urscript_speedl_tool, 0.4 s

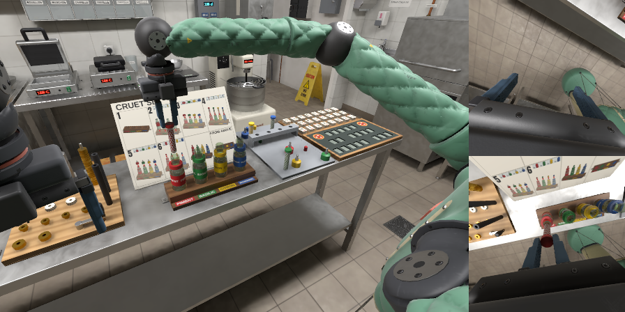R -181 280 609, 0 100 0, 89 0 46, 24. L -235 259 191, 0 100 0, 77 0 64, 110. Base. Camera 1402, 0 54 84, 100 0 0

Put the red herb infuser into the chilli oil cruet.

speedl(in_tool([-0.002, 0.001, 0.032, 0.00, 0.00, 0.00]), a=5) # right
rq_move(255) # right
speedl(in_tool([0.000, 0.000, 0.000, 0.00, 0.00, 0.00]), a=5) # left
rq_move(0) # left
set_base([0.000, 0.000, 0.000])
